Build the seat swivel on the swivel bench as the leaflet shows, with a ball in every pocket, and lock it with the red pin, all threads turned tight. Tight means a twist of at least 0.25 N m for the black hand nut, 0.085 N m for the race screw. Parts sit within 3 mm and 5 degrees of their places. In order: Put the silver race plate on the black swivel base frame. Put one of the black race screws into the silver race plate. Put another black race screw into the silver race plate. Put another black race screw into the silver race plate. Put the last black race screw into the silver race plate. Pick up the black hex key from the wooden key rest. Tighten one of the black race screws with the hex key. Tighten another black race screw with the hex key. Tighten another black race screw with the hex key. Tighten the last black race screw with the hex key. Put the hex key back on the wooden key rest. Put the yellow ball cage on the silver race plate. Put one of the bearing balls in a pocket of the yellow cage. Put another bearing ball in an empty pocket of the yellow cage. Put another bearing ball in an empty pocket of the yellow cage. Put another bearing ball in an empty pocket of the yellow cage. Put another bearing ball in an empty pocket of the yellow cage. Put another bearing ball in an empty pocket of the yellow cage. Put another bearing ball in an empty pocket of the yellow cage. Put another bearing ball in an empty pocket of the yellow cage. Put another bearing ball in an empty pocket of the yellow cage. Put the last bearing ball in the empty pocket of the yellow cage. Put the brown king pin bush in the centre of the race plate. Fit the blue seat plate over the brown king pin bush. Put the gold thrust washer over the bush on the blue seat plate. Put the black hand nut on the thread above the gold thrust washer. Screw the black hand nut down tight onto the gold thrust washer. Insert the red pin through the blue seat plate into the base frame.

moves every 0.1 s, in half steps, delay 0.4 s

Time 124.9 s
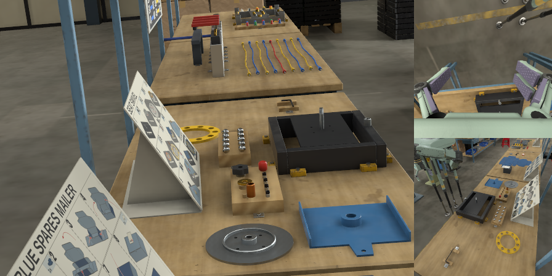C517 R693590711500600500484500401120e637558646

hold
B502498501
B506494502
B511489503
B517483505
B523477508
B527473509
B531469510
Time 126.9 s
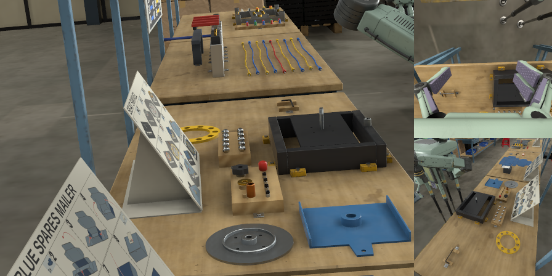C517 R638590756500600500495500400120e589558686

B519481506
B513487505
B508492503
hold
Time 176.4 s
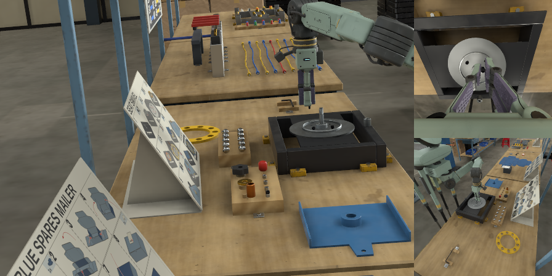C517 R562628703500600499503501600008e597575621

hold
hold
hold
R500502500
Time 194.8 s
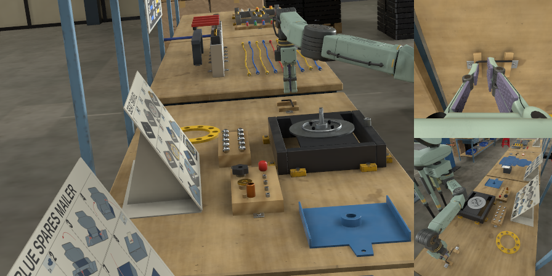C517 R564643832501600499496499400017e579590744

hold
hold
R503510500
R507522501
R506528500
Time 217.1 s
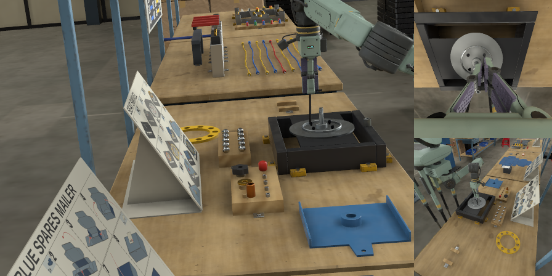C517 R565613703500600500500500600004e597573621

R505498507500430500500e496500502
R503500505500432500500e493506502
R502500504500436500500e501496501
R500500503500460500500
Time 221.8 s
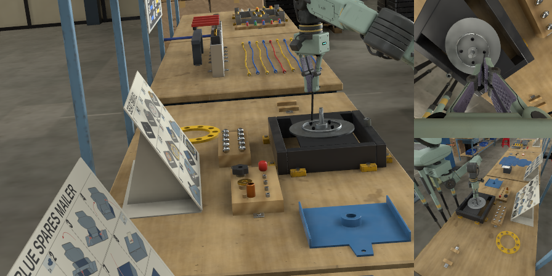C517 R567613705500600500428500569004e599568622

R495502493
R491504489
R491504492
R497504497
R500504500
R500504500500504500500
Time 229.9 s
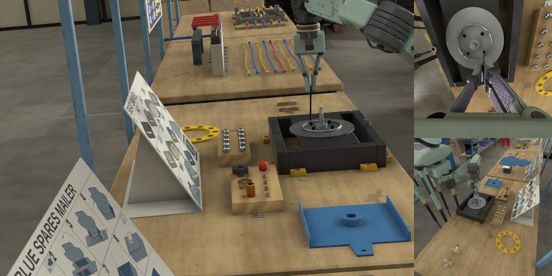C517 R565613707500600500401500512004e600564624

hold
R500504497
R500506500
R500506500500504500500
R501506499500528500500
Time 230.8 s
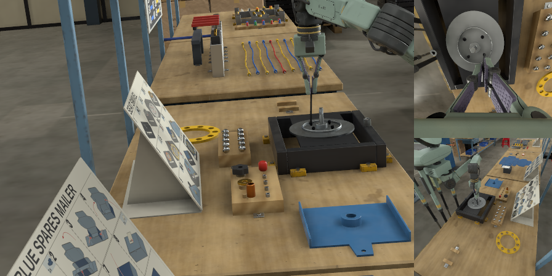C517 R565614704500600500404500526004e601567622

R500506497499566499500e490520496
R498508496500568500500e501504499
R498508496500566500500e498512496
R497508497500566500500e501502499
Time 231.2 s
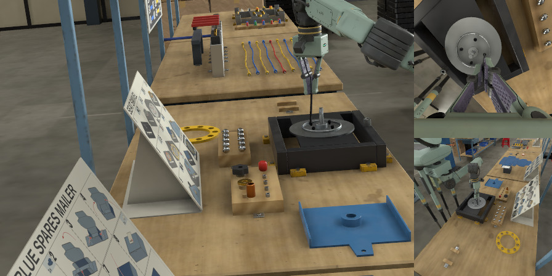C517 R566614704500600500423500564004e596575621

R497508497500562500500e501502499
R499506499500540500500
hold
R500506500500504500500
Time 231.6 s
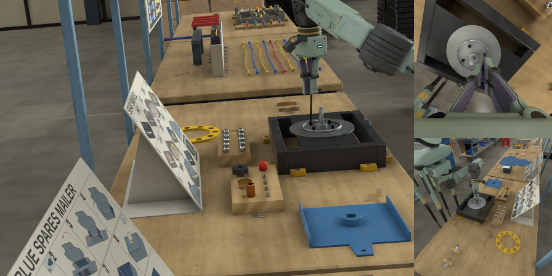C517 R565614703500600500469500595004e596576621

hold
hold
hold
R500502500
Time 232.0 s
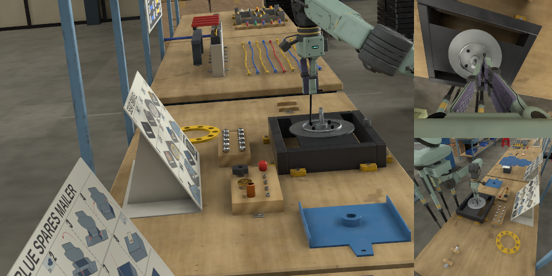C517 R565614703500600500480500598004e596576621

R499498501
R499496501497500497500
R500494503496500496500
R500496503497500497500
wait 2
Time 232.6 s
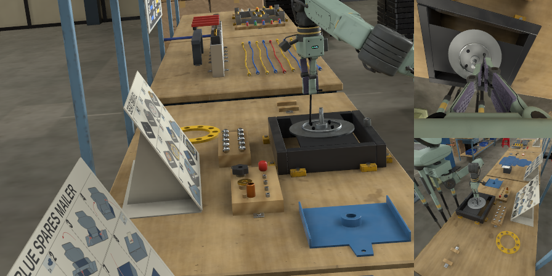C517 R565614703501600499480501598004e595576622

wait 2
R500502500
R501504501
R501504501
R500504500500504500500
R499502499500528500500e503496500
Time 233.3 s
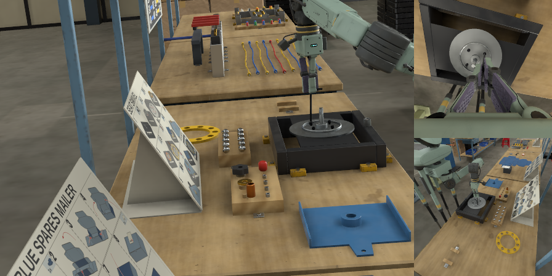C517 R565613703502600498481502598004e595575623

R499502499500552500500e503496500
R499500499500564500500e497504500
R497500497500566500500e503498500
R497502497500566500500
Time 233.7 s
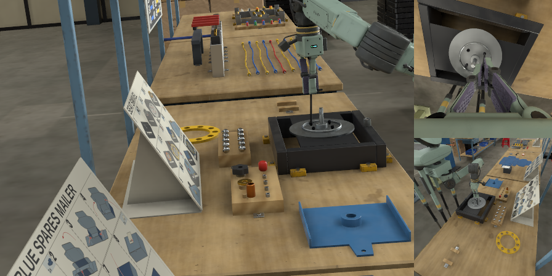C517 R565614703502600498484502599004e595575623

R499502499500566500500e501502499
R499500499500564500500e504494498
R497500497500564500500e501504496
R497500497500566500500e504498498
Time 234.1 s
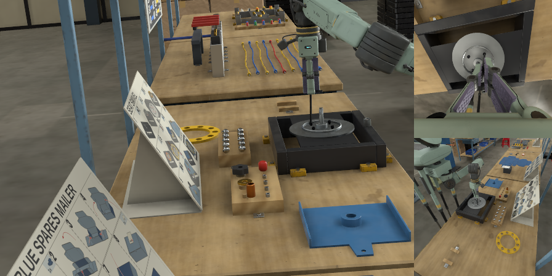C517 R565614703500600497538503593004e595576622

R497500500500562500500
R497502500500538500500e497504500
hold
R500502500
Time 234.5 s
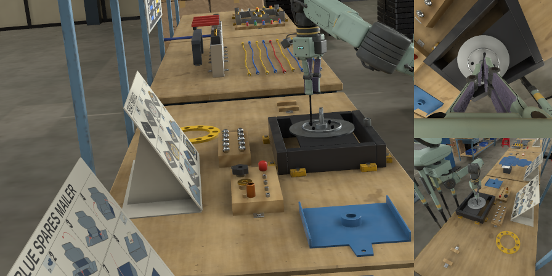C517 R564614702499600497577503563004e595575622

hold
hold
R499502501500548500500e503498500
R496502502500598500500e504498498
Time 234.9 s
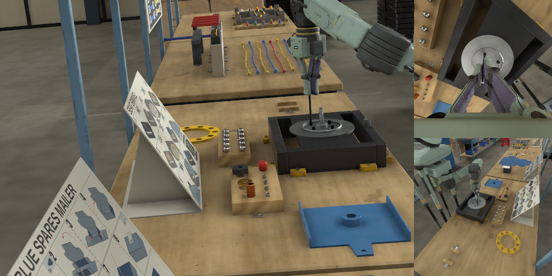C517 R564614702498600497587503550004e595576622

R496502502500616500500e500506497
R496502502500618500500e501506496
R496502502500616500500e504500498
R496502504500616500500e501502499
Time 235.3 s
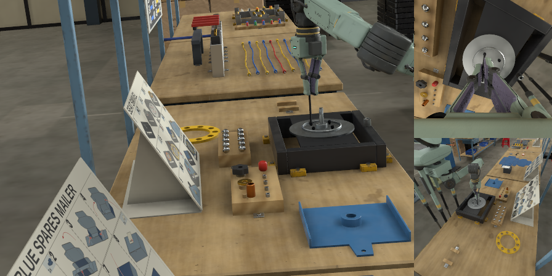C517 R564614703498600498598503517004e595575622

R497502506500616500500e497506500
R499502504500618500500e500500500
R500502506500614500500e494508500
R502500504500614500500e493508502
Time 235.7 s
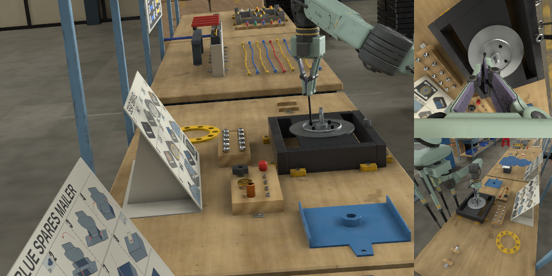C517 R563614703497600501568503427004e596576621

R502500504500616500500e499500501
R502500504500618500500e492510503
R504500504499616501500e493506502
R504500504499606501500e489512503
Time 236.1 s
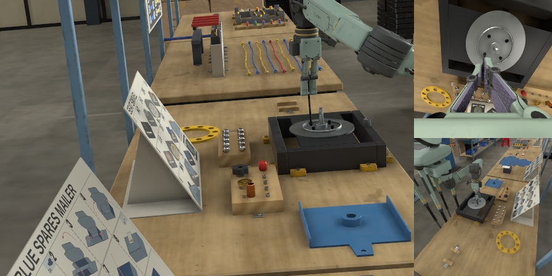C517 R563615704498600503499503400004e595578621

R503494500500562500500
R500490500500506500500
R499492499500448500500
R496498499500404500500
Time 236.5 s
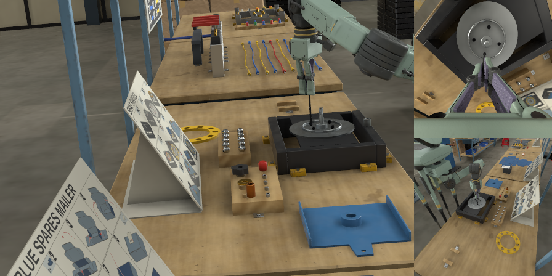C517 R564615705501600503424502435004e593579622

R496500496501386501500
R496498496501384501500
R497498495500382500500e520472499
R498500496500382500500e504496498
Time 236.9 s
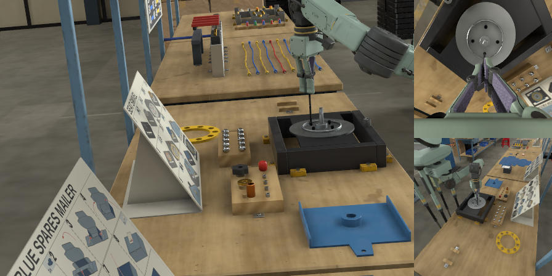C517 R563613705500600503447502415004e596575622

R500502494500386500500e506494500
R500500494500384500500e506492500
R503498494500386500500e497504500
R504500496500382500500e496506499
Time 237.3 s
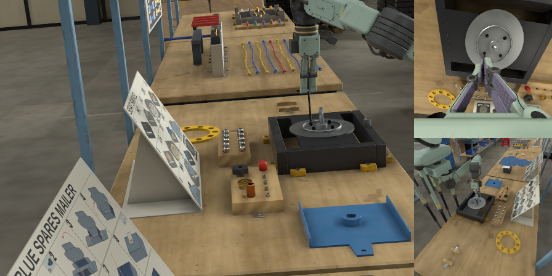C517 R563613704497600502531502405004e600568622

R503500497500382500500e503492503
R504500498500384500500e503490503
R504500498500382500500e499496501
R506500500500382500500e493504502
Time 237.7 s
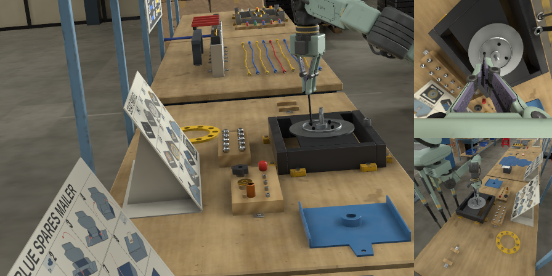C517 R563613703497600499593503463004e601568622

R506500500500382500500e499496504
R506500503500382500500e497500503
R504500501500384500500e499498501
R503500503500382500500e497500503
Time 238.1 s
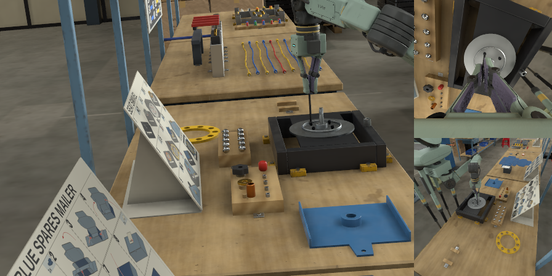C517 R564613702498600497588503547004e601566622

R502500504500382500500e493504502
R503500505500384500500e494506500
R502500504500384500500e503494503
R500500506500380500500e503496500
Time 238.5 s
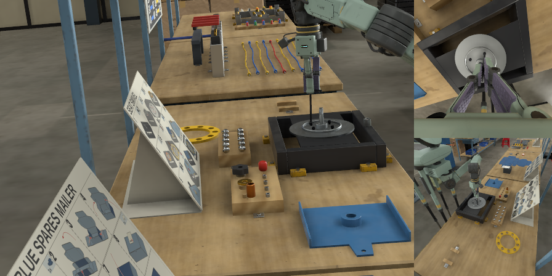C517 R565613703501600497519503598004e600566623

R497498506500382500500e496506499
R497500506500394500500e499504499
R499502501500432500500e496510499
Re491516498
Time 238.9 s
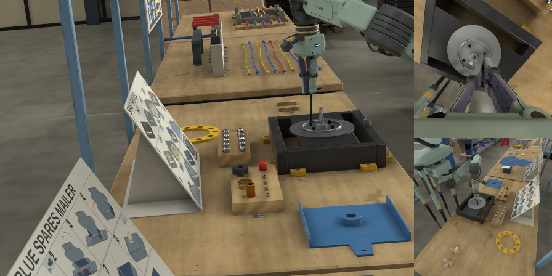C517 R565613704503600499428503570004e600566623

R500502500500496500500
R501504501
R501506501
R500506500
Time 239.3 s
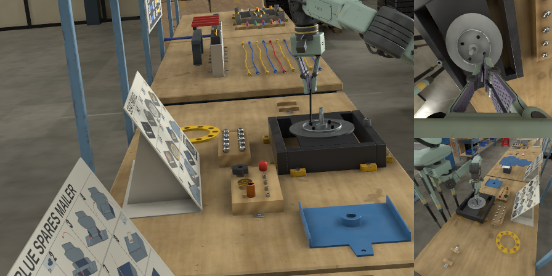C517 R565613705503600501407502536004e599568623

R500504500
hold
hold
R500500500
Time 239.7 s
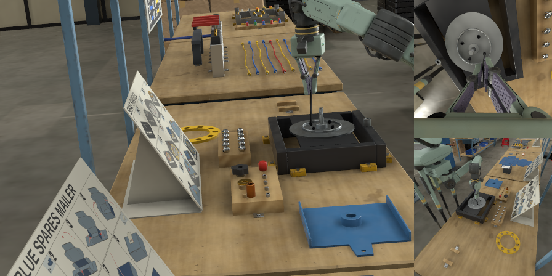C517 R565615705503600501407503535004e599569623

R500500500500508500500
R500500497500548500500
R501500496500592500500e469552499
R501500496500614500500e479534500
R501500496500618500500e494508500
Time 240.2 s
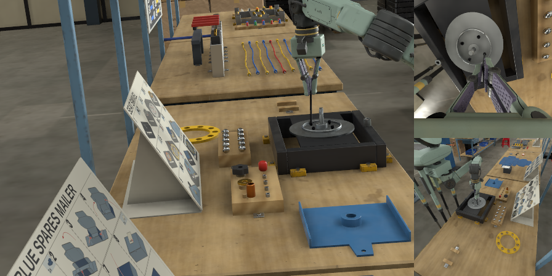C517 R565615705503600500407503536004e598569623

R500500494500618500500e499504499
R498500496500618500500e501502499
R497500495500616500500e507492498
R496502496500616500500e508492497
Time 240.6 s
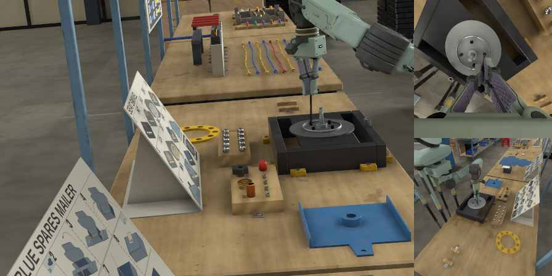C517 R565615704502600498460503592004e594575623

R494502497500618500500e503502497
R494500497500618500500e500504500
R494500500500618500500e504500496
R494500500500616500500e503502497
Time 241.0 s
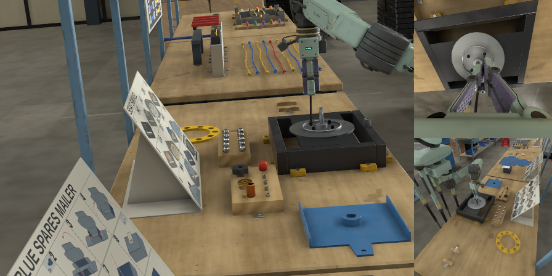C517 R565615703500600497536503593004e595575622

R496500502500620500500e500506497
R496500502500620500500e504502496
R497500503500616500500e503500497
R497500503500616500500e499508499
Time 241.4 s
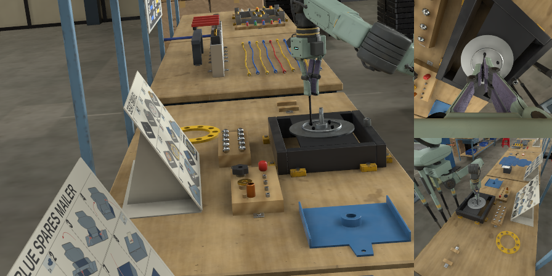C517 R564615703498600498598503522004e595575622

R497500506500620500500e500502500
R497500506500618500500e500498500
R500500506500618500500e496504502
R502500504500620500500e496504502
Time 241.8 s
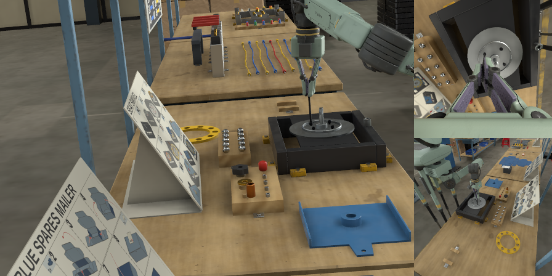C517 R563615703497600501578503437004e596577621

R502500504500618500500e495504503
R504500504500620500500e490512502
R504500504499616501500e489516501
R503500503499610501500e489508506
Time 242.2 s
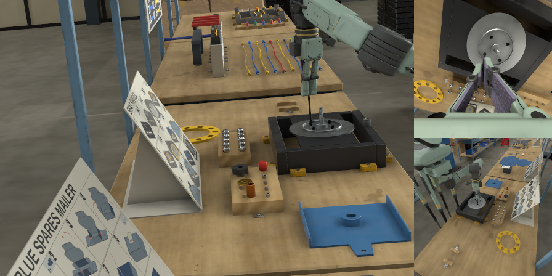C517 R563615704499600503501503400004e595577621

R501494501500564500500
R500490500500508500500
R499492499501448501500e522466496
R497498497500406500500e532454494
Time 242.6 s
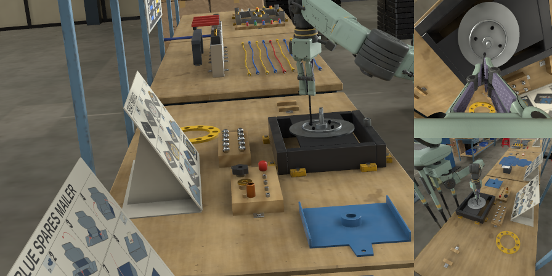C517 R564615705501600502425502434004e593579622

R497498497500388500500e530456497
R496500496500382500500e528460498
R496500496500382500500e520474499
R498500496500382500500e507494498
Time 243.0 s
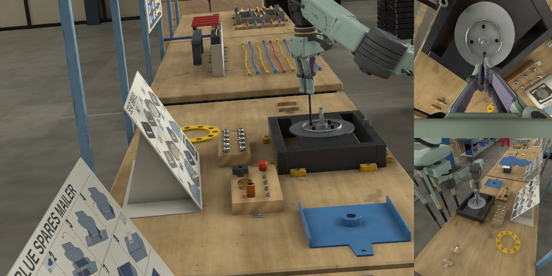C517 R563613705500600503446502416004e596574622

R500500494501384501500e504498498
R500500494500382500500e508490500
R503498494500382500500e504494501
R504500496500382500500e494506500
